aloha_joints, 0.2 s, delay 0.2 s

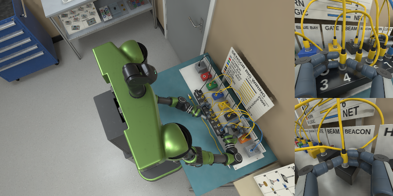R joints 22 12 48 83 -96 -27, 582 -176 911, 80 60 -8, 60 -80 -1, 7, tips 0 -9 125, 12 14 131, -12 14 130. L joints -21 -13 76 114 -42 -34, 490 -8 903, 94 -33 -9, -34 -94 -5, 13, tips 0 12 124, 12 -18 131, -12 -18 130. Torso joints 749. Base. Camera 8 -379 2434, 6 40 -92, 92 -38 -11
[-0.374, -0.226, 1.322, 1.983, -0.737, -0.592, 0.10, 0.000, 0.012, 0.124, 0.012, -0.018, 0.131, -0.012, -0.018, 0.130, 0.379, 0.208, 0.843, 1.448, -1.673, -0.469, 0.05, 0.000, -0.009, 0.125, 0.012, 0.014, 0.131, -0.012, 0.014, 0.130, 0.749, 0.000, 0.000, 0.000]

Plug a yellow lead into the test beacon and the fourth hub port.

[-0.371, -0.236, 1.361, 1.939, -0.719, -0.565, 0.11, 0.000, 0.013, 0.124, 0.012, -0.018, 0.131, -0.012, -0.018, 0.131, 0.377, 0.211, 0.836, 1.449, -1.672, -0.473, 0.00, 0.000, 0.002, 0.118, 0.012, -0.001, 0.122, -0.012, 0.001, 0.122, 0.749, 0.000, 0.000, 0.000]
